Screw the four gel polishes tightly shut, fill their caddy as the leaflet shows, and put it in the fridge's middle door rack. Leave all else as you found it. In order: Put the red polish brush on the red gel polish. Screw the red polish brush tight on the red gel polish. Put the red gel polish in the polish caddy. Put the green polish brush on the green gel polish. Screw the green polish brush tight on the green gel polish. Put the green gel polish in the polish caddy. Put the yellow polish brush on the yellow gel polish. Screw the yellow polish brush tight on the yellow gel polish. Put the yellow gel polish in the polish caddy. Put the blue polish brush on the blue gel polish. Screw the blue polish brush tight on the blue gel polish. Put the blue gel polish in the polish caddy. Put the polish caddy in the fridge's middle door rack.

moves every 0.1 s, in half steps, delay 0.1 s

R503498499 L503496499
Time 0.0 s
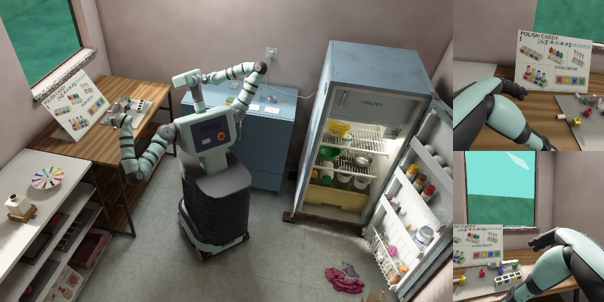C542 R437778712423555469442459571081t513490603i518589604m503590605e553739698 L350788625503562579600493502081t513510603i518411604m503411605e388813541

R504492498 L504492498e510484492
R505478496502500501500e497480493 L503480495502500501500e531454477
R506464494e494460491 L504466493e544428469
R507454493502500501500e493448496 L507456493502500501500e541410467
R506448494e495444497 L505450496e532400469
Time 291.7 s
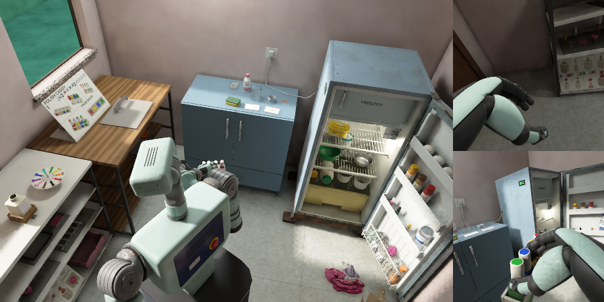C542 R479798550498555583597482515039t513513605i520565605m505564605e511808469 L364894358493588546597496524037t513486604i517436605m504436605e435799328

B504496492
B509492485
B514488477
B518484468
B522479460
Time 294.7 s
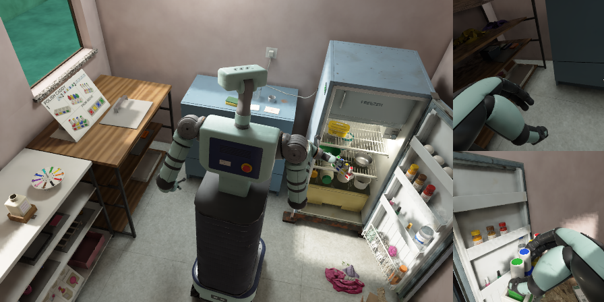C542 R653798563577555533549482415039t513513605i520565605m505564605e589808503 L432894599540588524558496418037t513486604i517436605m504436605e430799522

B500500499
B501500499
B502499498
B502498497
Rt501521496 B502498496
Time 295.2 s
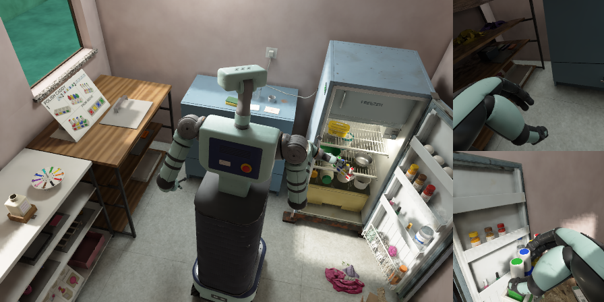C542 R653797562577555532549482414039t513513605i520565605m505564605e590808503 L433894600541588524557496418037t513486604i517436605m504436605e431799524

Rt501521495 B503498495
B503497494
B503497494
B504497493
Rt500521496 B505496492
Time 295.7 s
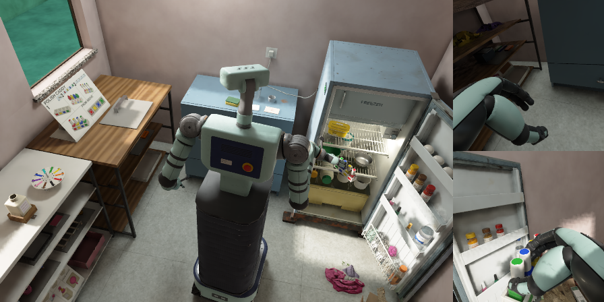C542 R656798561578555531547482414039t513513605i520565605m505564605e591808503 L436894603541588523555496417037t513486604i517436605m504436605e433799527

B505495492
B505495491
B506495490
Rt501521496 B506495490
B506495490
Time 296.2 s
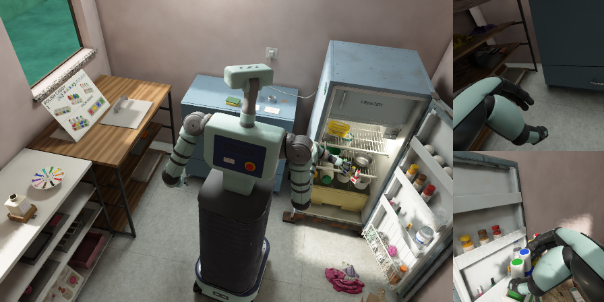C542 R661798557579555528543482412039t512513605i520565605m505564605e595808502 L443894608542588521552496415037t513486604i517436605m504436605e437799532

B506495489
B507494488
Rt502521496 B507494488
B507494487
B508493487
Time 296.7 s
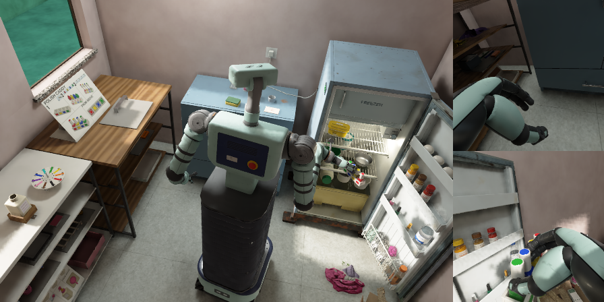C542 R666798554580555524540482410039t512513605i520565605m505564605e597808501 L450894613543588520549496413037t513486604i517436605m504436605e441799537

B508493487
B507493487
B508493486
B508493486
B508493486
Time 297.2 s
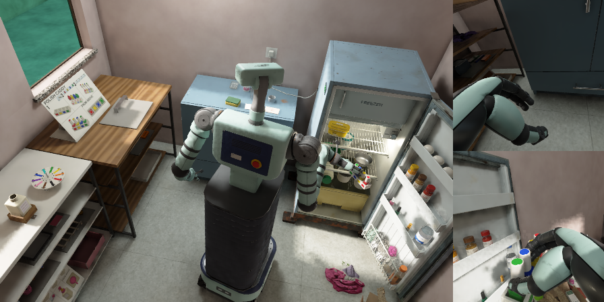C542 R672798549581555520535482408039t513513605i520565605m505564605e601808500 L460894619544588517544496410037t513486604i517436605m504436605e447799544

B508493486
B508493486
B508493486
B508493486
B508493486
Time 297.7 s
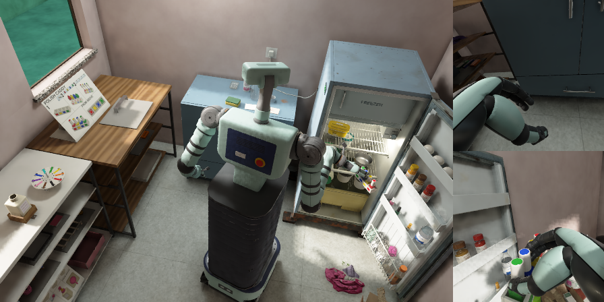C542 R679798544582555516530482406039t513513605i520565605m505564605e605808499 L471894625545588515539496408037t513486604i517436605m504436605e453799551

B508493487
B508494487
B507494487
B507493487
B507493487
